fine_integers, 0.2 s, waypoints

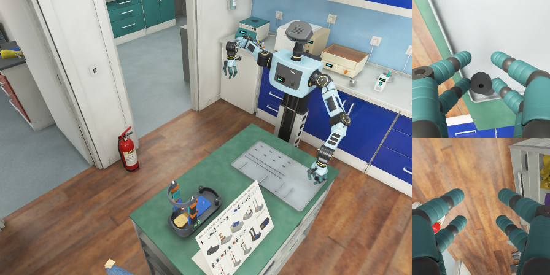R 253 -400 294, 0 0 -100, 26 97 0, 37, tips 19 -27 132, 19 27 131, -19 27 131, -19 -27 131. L 498 513 66, 0 0 -100, -23 -97 0, 21, tips 19 18 131, 19 -19 131, -19 -20 131, -19 20 132. Base. Camera 1657 798 1314, -51 -53 -67, -72 70 -1
25262,-40023,29354,4071,31137,11,3702,1857,-2659,13153,1857,2662,13088,-1857,2668,13124,-1857,-2675,13126,49811,51267,6588,31174,-3580,10,2069,1853,1828,13102,1857,-1860,13099,-1857,-2005,13140,-1857,1993,13175,0,0,0

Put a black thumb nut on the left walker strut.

25262,-40035,29347,4072,31139,1,3717,1854,-2663,13150,1857,2671,13083,-1857,2678,13119,-1857,-2683,13120,49925,51145,7420,31188,-3444,-5,2082,1853,1851,13108,1857,-1862,13151,-1857,-1534,12990,-1857,1490,12975,-1,-13,-2
